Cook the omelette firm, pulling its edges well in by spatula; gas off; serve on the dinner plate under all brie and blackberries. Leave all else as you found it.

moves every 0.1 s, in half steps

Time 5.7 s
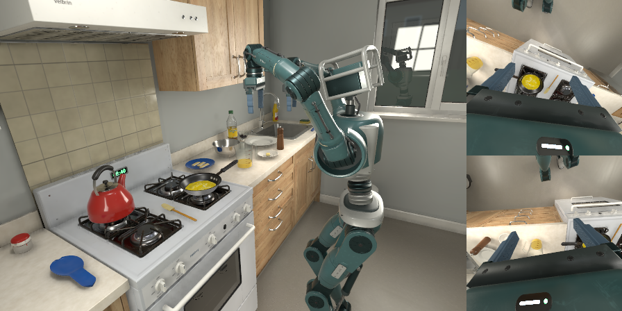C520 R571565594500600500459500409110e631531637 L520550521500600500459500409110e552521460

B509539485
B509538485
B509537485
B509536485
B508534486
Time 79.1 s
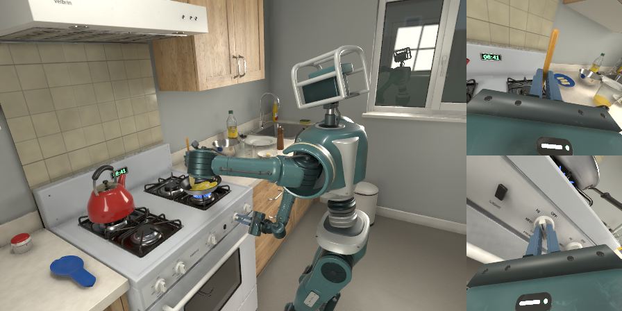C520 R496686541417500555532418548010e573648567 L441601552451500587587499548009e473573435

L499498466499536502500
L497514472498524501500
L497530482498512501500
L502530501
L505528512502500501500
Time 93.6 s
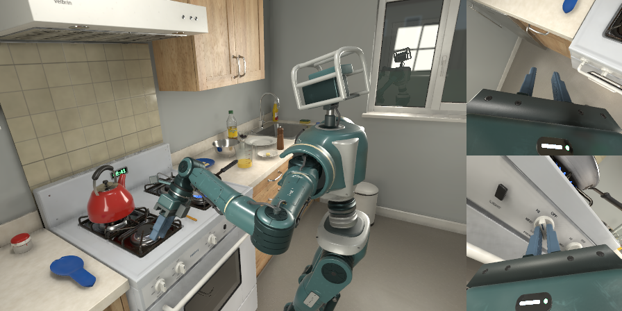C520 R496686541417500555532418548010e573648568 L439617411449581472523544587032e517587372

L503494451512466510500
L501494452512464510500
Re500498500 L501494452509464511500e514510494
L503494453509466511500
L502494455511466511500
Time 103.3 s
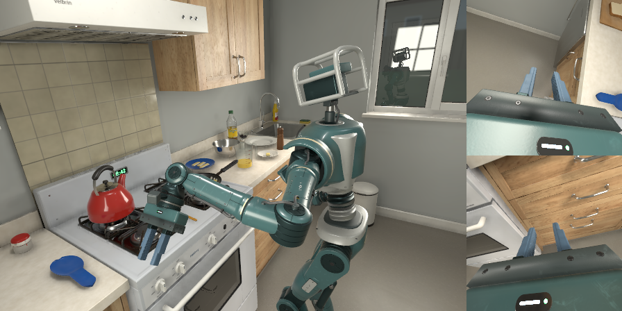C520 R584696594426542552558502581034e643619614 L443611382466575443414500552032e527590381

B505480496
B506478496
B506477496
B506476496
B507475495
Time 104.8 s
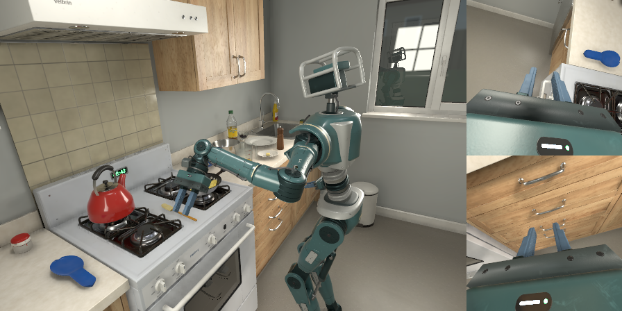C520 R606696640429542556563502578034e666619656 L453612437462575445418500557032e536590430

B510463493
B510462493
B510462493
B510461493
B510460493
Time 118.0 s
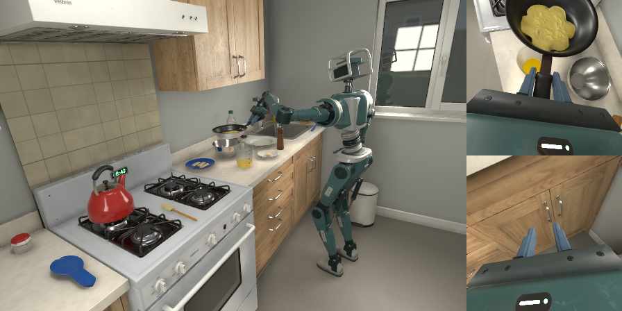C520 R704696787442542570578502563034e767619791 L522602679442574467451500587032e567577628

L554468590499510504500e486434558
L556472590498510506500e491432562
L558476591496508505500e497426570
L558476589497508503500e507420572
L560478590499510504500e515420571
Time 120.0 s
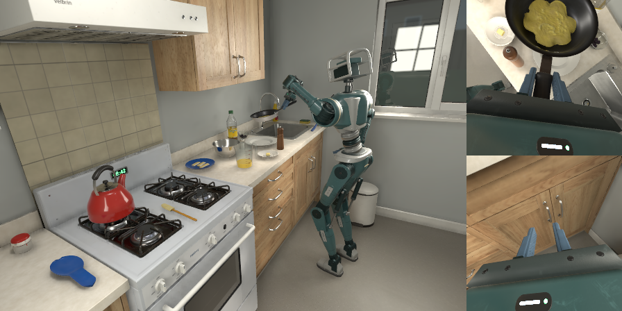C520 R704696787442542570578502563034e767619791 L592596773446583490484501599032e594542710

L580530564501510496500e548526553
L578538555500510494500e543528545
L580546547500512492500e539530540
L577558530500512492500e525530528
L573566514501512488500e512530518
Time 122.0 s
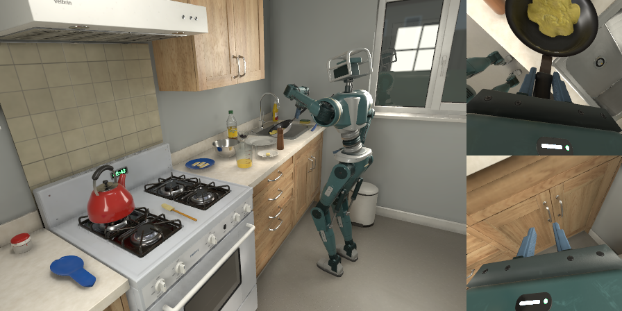C520 R704696787442542570578502563034e767619791 L619617785475597500500500600032e596557721

L479482500501500488500
L479484500501500490500
L480484498500500492500
L480482498500500492500
L482478499501500490500
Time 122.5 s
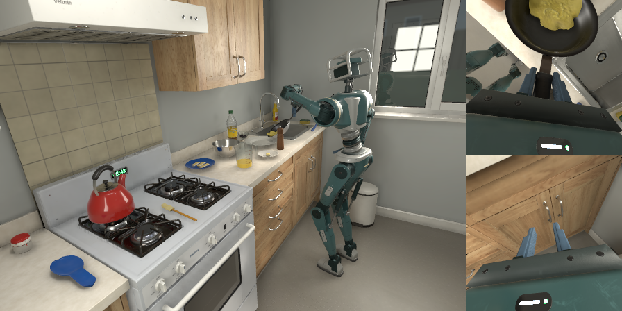C520 R704696787442542570578502563034e767619791 L614614785490599500500500600032e589559717

L482478499499500489500
L479480500500500492500
L477480500500500492500
L477480500500500492500
L477480500501500490500
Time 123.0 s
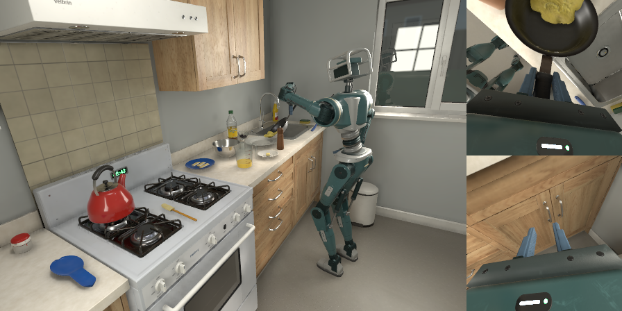C520 R704696787442542570578502563034e767619791 L609609785503600500500500600032e586560714

L477480500501500490500
L475480499499498489500
L475482499499500489500
L475480499501500490500
L475478499501500490500
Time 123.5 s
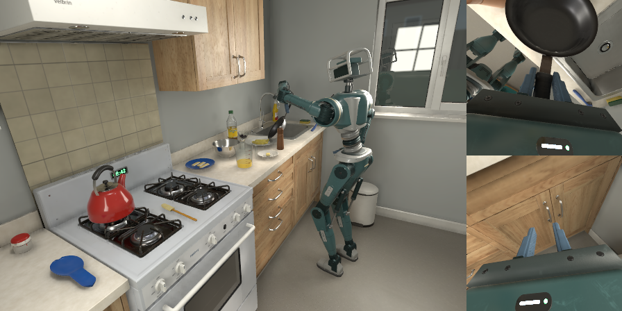C520 R704696787442542570578502563034e767619791 L602605785516599500500500600032e583562712

L478480498500500492500
L484486500500500494500
L490492499501500496500
L498496499501500498500
hold
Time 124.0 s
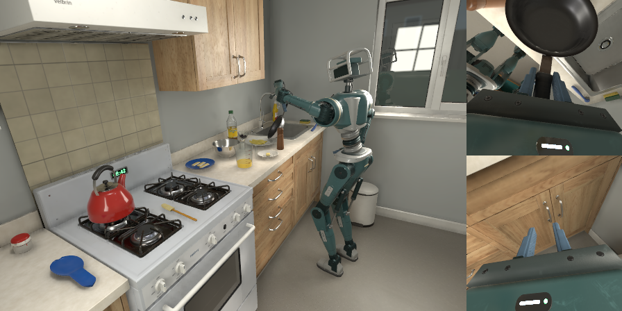C520 R704696787442542570578502563034e767619791 L598602785523597500500500600032e582563712

hold
L515498500500500508500
L530498498500500516500
L543492495502506523500
L544484490501512525500
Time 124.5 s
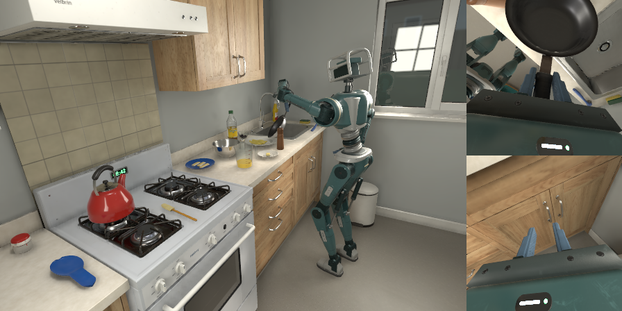C520 R704696787442542570578502563034e767619791 L604603785513599500502500600032e584560712

L527468478501520519500
L501454467501528511500
L471446456502532507500
L446446449502530509500
L423454447503524513500
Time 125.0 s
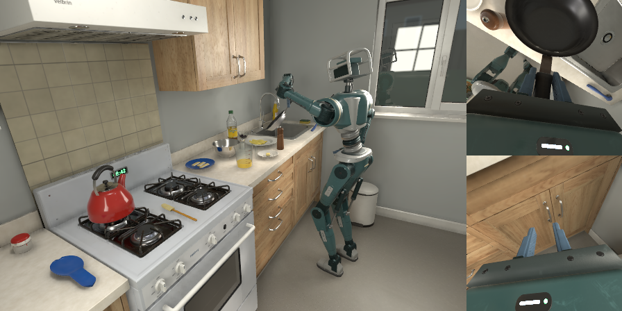C520 R704696787442542570578502563034e767619791 L603593777503600500524500597032e581554705

L411466446504516514500
L405476444504508514500e465490432
L404484444504504514500e468492431
L404488444504500516500
L406492442504496516500
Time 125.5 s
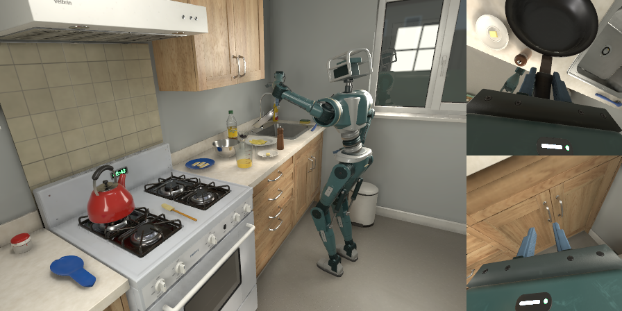C520 R704696787442542570578502563034e767619791 L577587760491600504535500594032e572552687

L407496439504494514500
L410500437504492514500
L413504434504492514500
L413506432504490516500
L414508428502488515500
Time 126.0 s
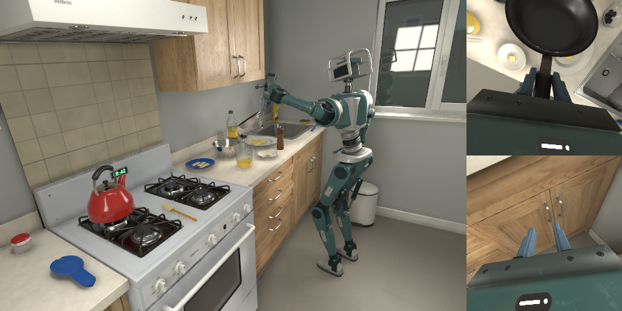C520 R704696787442542570578502563034e767619791 L552588743480598506528500596032e565556668

L419510427503486513500
L422512424504486514500e495516430
L422512422504486516500
L427512419502484515500
L430516418501484513500
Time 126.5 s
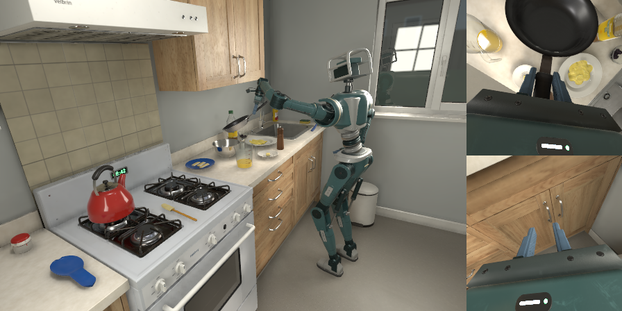C520 R704696787442542570578502563034e767619791 L531593722469595505515500599032e563562650

L432518417500484515500
L433520413500482515500
L437520412500482515500
L442520411500482515500
L444520410500480515500
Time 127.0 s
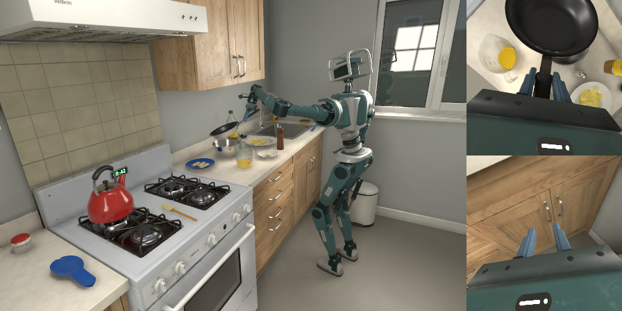C520 R704696787442542570578502563034e767619791 L513599698459591499499500600032e565571634

L445522406501480513500
L447522406499480512500
L450522405498480514500
L455524402496480513500
L459524401496480513500
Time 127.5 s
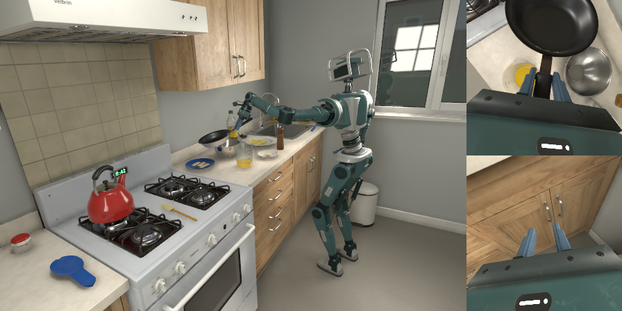C520 R704696787442542570578502563034e767619791 L499607672452587490480500598032e570579622

L461524402496480513500
L461526402496480513500
L464526400497480512500
L468526400495480511500
L470526400495478511500
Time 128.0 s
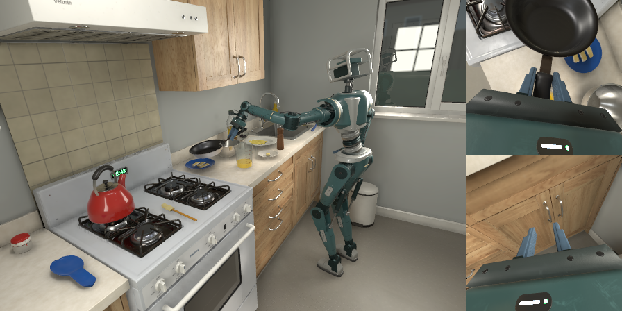C520 R704696787442542570578502563034e767619791 L488616645448583478462500592032e576585613

L472526399494478513500
L475526397494480513500
L477528398493480510500
Re500500500 L479528397493478509500e508514492
L481528399493480510500
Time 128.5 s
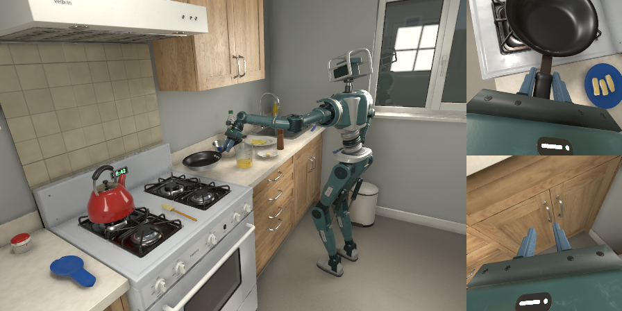C520 R704696787442542570578502563034e767619791 L481625617449578465444500583032e579588609

L481528399493480510500
L482530400491480510500
L486536417493482509500
L490540441494488507500
L494524469
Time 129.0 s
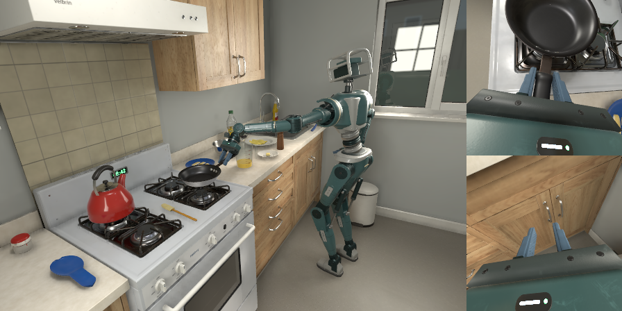C520 R704696787442542570578502563034e767619791 L477636593452575454431500573032e578588611

L497504495496498505500
hold
L499494502495500505500
hold
L500496500
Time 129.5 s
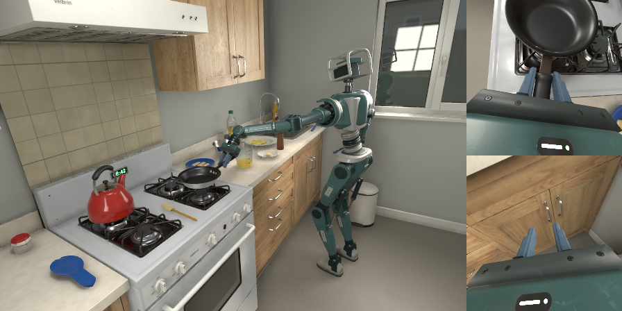C520 R704696787442542570578502563034e767619791 L477637592451573453431500572032e578588611

L500500500
L500516500495500505500
L500532500
L499534502498500501500
L499524502500500500500
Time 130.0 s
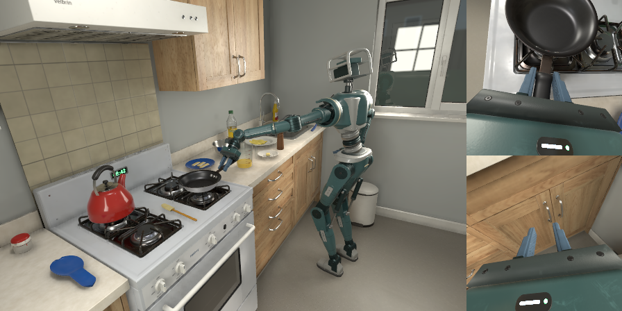C520 R704696787442542570578502563034e767619791 L477643592452574453431500572032e577587612

L499514502
L501508498497500503500
hold
L500498500
L500498500499500502500
hold
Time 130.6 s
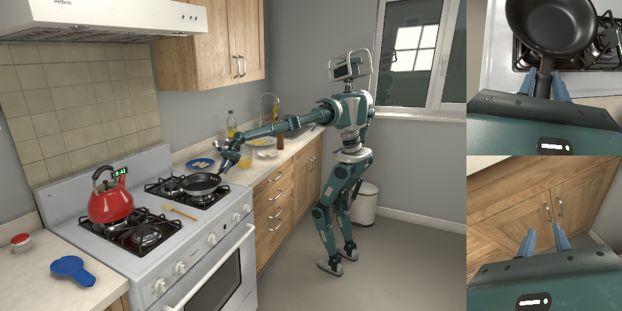C520 R704696787442542570578502563034e767619791 L477646592452574453431500572032e576587613

hold
L500500500502500499520
hold
hold
hold
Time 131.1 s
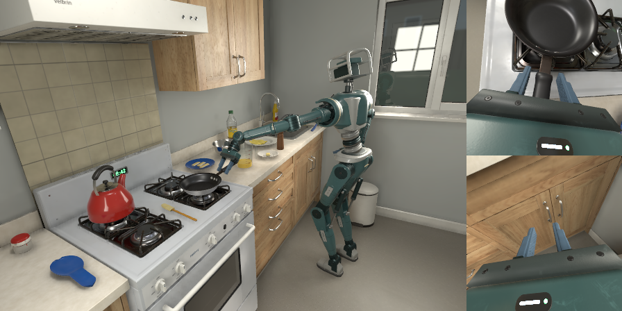C520 R704696787442542570578502563034e767619791 L477646592452575454431500572052e576587613

hold
hold
L508488508
L516474517
L526458524
L534448528
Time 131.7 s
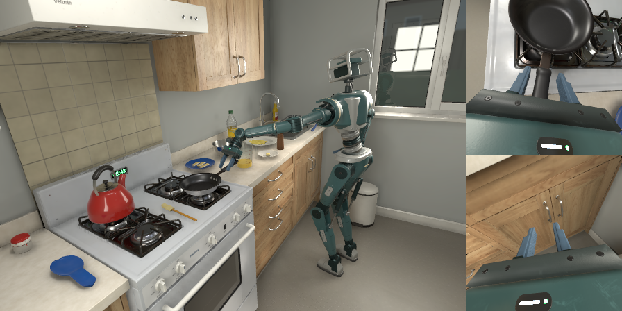C520 R704696787442542570578502563034e767619791 L480641595452575454431500572052e580588609

L541440524499504496500
L548436513498510491500
L558440493498518485500
L567448475495524480500
L572466458495528480500e556526462
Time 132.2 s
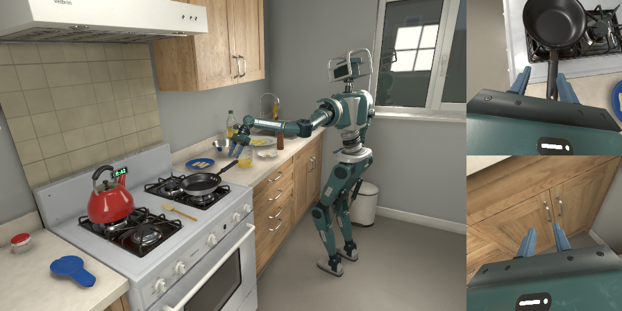C520 R704696787442542570578502563034e767619791 L494625597454578458441508580052e591593599

L573482448495530480500e562528463
L573494439497530481500e565524466
L575500434497530481500e567516469
L573504431495528482500e566512473
L571504431495528482500e560508477
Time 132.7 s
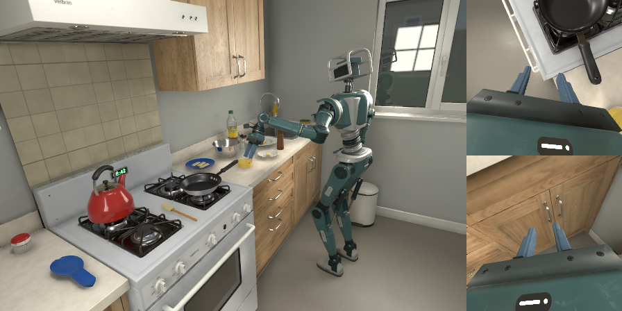C520 R704696787442542570578502563034e767619791 L514623580457585468468519593052e608598590

L572502429497530482500e557506481
L570500428497530482500e550502485
L569498430495528480500e545494488
L566494433495528480500e538488490
L568486434497530481500e534482491
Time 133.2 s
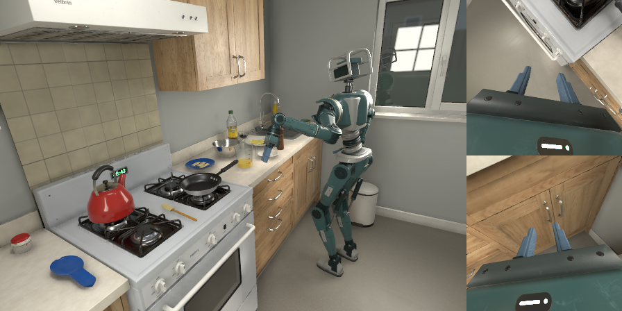C520 R704696787442542570578502563034e767619791 L534622561465590476498525597052e622598586

L565482439497528481500e527478493
L553482451496524484500
L537484465497518489500
L520490481498508493500
hold
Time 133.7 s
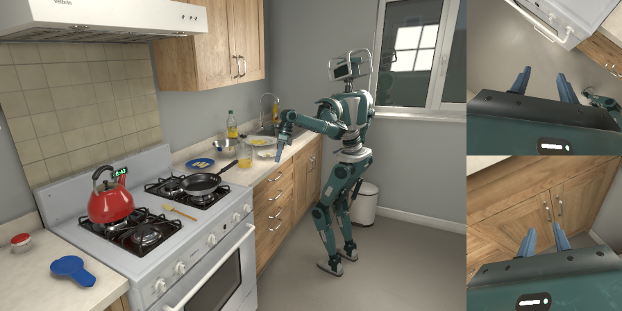C520 R704696787442542570578502563034e767619791 L546618550472594480519526595052e627593585

hold
L500500500500500500500
L500500500
B499501498
B498503494
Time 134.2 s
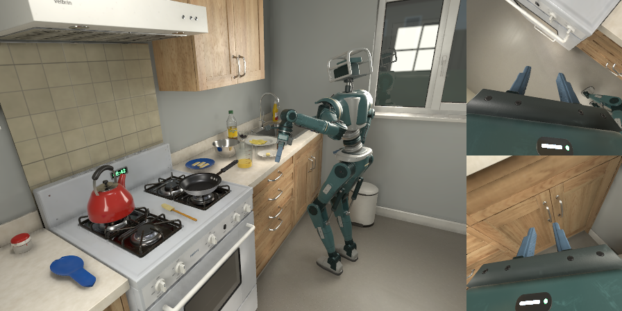C520 R704696787442542570578502563034e767619790 L546618550472594480520526594052e627593584

B495507487
B492512479
B489516472
B487519466
B485523459
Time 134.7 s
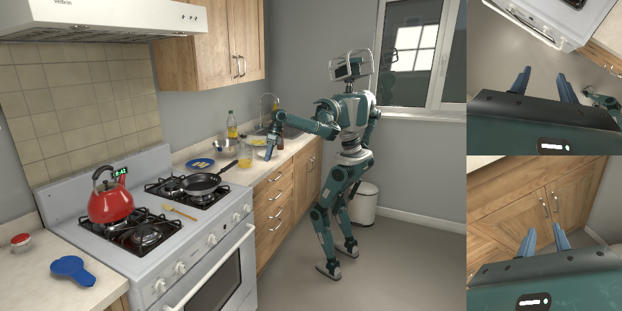C520 R710696777448542575583502556034e773619775 L532618554470594482528526592052e616593582

B483526453
B482529448
B480531445
B478534440
B477536436
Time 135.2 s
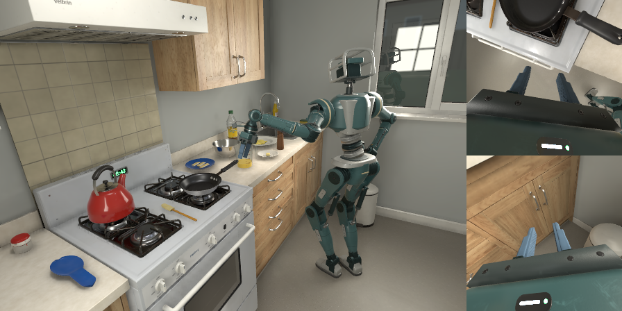C520 R721696752464542583592502538034e783619738 L502618570467594488546526585052e589593581

B477537434
B476539431
B476540430
B475540429
B475540429
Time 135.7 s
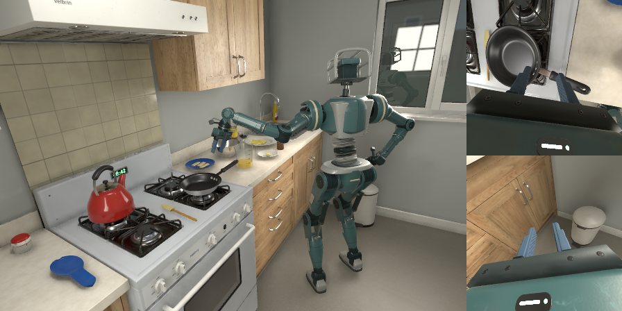C520 R727696718487542590599502513034e783619689 L469618599466594497566526570052e556593587

B476540430
B476539431
B477537434
B478535438
B479533440
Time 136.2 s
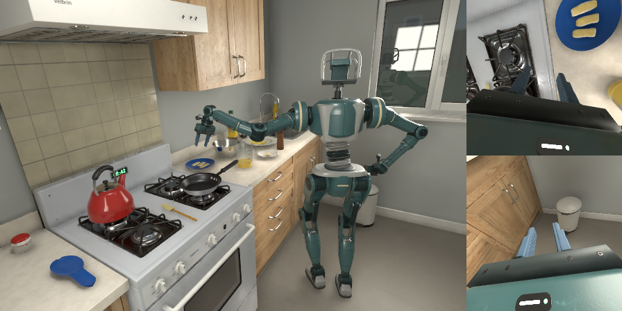C520 R725696685511542590599502487034e771619642 L444618635466594506582526551052e525593601

B480531445
B482528450
B484525455
B486522461
B488518467
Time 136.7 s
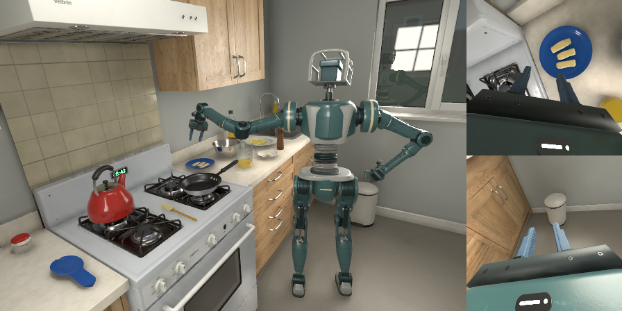C520 R717696661527542587595502469034e755619611 L433618664468594512590526535052e506593616

B490514474
B492510481
B495507488
hold
hold
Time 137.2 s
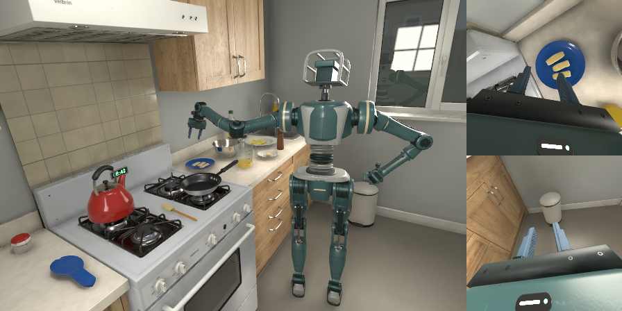C520 R714696653533542585593502463034e748619600 L430618675469594514592526529052e500593622

hold
hold
hold
hold
hold
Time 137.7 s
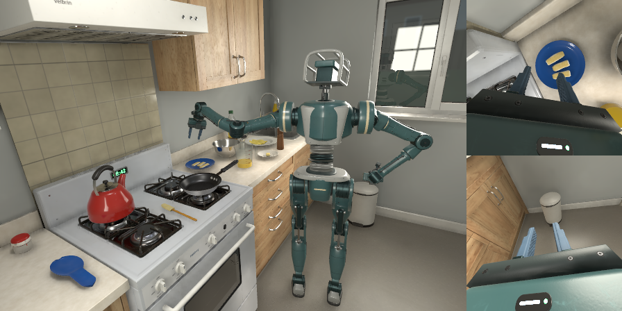C520 R714696654532542585593502463034e749619600 L430618675469594514592526529052e500593621

L502508499496506499481
L507516496490514497500
L512524495487522494500
L514528494483526493500
L514528494481528495500
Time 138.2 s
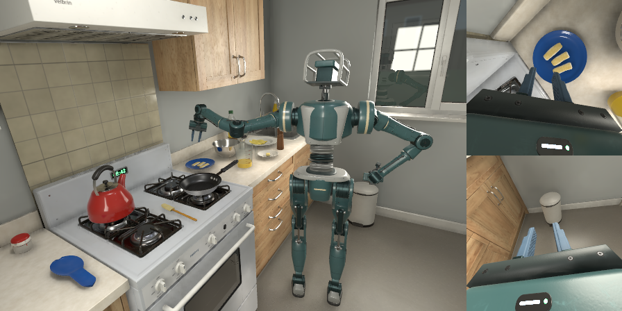C520 R714696654532542585593502463034e749619600 L433623673474596509596525510033e500592621

L516528494481528495500
L518528495483530493500
L518528495483530493500e499504502
L518526495483528495500
L518528495483528495500
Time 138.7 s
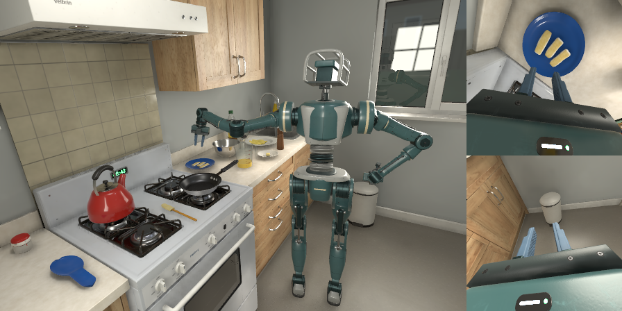C520 R714696654532542585593502463034e749619600 L438631672480598499596519479033e500592621

L517530492483528495500
L516532494483530495500
L516536494481530493500
L514538496481528493500
L514544496483528495500e499508504
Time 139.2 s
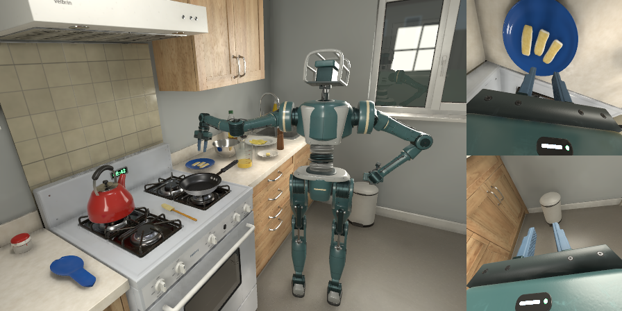C520 R714696654532542585593502463034e749619600 L442641670484598487587508452033e500591621

L512550495483528495500e498512506
L507558496485522496500e497512510
L503562497488516497500e500514506
L501550498
L501532498
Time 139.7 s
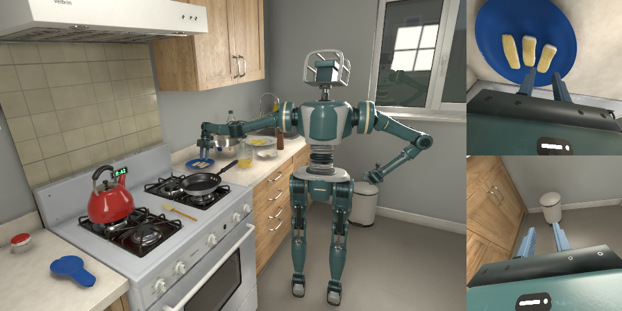C520 R714696654532542585593502463034e749619600 L443654669484597480579500438033e500594623

L500518500
L500510500
hold
hold
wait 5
L502502501
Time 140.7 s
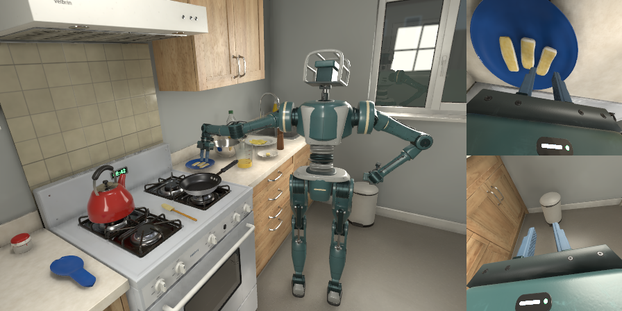C520 R714696654532542585593502463034e749619600 L444657669484597480579500439033e500595623

L503506503503502497500
L505508505505504495500
L505508505505504495500
L505508505505504495500
L503508503507504496500
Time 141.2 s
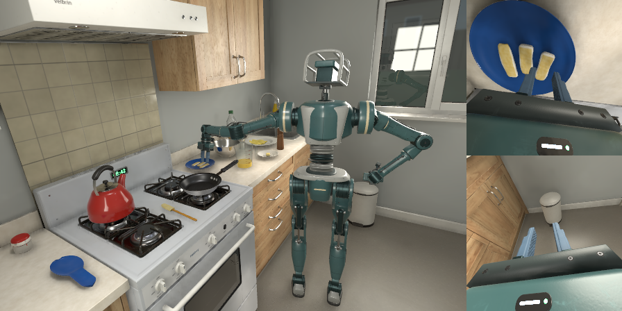C520 R714696654532542585593502463034e749619600 L445659671488598485577500436033e500596623

L503508503507504496500
L505508505506504493500
L505508505506504493500
L505508505505504495500
L505508505505504495500
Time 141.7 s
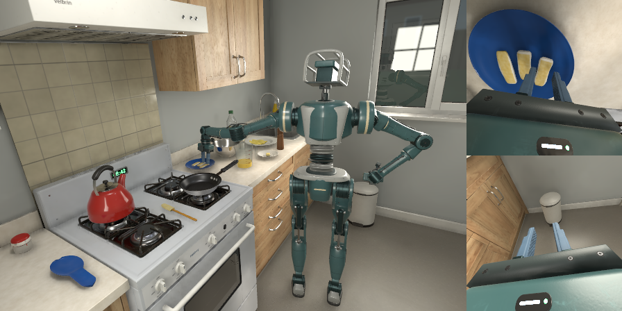C520 R714696654532542585593502463034e749619600 L446661672492599491574500433033e501598622

L505508505505502495500
L505508504505502495500
L503510503
L502510501502502499500
L500510500
